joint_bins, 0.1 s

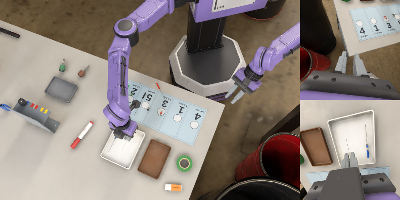R joints 99 61 86 51 -54 -105 60, 592 -569 51, 16 0 -99, -59 -80 -10, 6. L joints 114 12 68 89 96 44 1, 533 -130 63, 27 -53 -80, -88 -48 2, 22. Torso joints 585. Camera 914 -465 1152, -38 1 -92, 21 98 -7

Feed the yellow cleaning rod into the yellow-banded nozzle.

126 125 131 121 125 127 125 0 128 128 128 129 128 127 128 61 129
